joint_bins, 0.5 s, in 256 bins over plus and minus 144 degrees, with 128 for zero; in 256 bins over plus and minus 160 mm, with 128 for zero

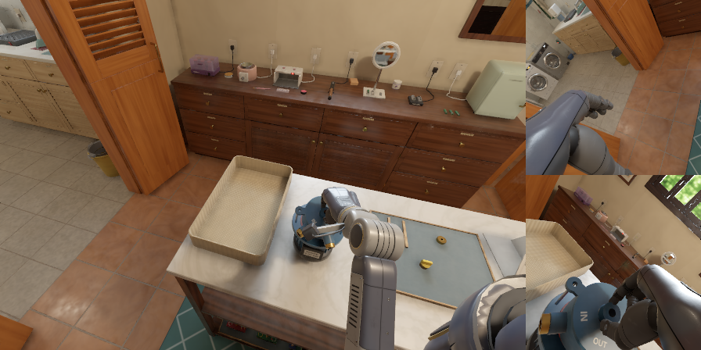R joints 80 -12 -63 125 1 -65 -15, 444 -249 219, 32 -7 -94, 93 -13 33, 11, tips 15 30 124, 15 67 125, 7 45 63, -10 42 56, -22 41 51. L joints 95 86 -59 113 76 -90 34, 378 441 407, 0 0 -100, -94 -35 -1, 96, tips 15 12 123, 21 -106 124, 4 -106 125, -13 -107 122, -28 -104 102. Torso joints 734. Base. Head -12 45. Camera 96 1 744, 70 -15 -70, -21 -98 1

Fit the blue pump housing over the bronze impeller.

130 145 119 127 132 120 143 1 128 128 128 128 128 128 128 128 128 128 128 128 128 128 128 128 128 128 128 128 128 128 255 128 128 128 128 128 128 128 128 128 128 128 128 128 128 128 128 128 128 128 128 128
